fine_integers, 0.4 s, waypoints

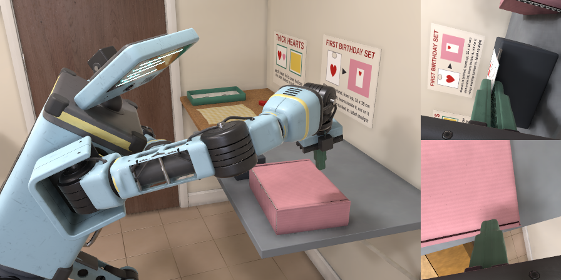R 685 -191 183, 20 17 -96, 98 -1 20, 0. L 521 175 74, 100 -2 1, 1 -1 -100, 3. Base. Camera 170 -1101 672, 21 90 -37, 97 -24 -4
68541,-19148,18307,21737,21987,4170,0,52052,17495,7360,-12017,12127,-12288,318,0,0,0

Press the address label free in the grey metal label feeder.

68533,-19151,18315,21737,21986,4171,0,51921,17444,7649,-12003,12100,-12316,48,-14,2,0
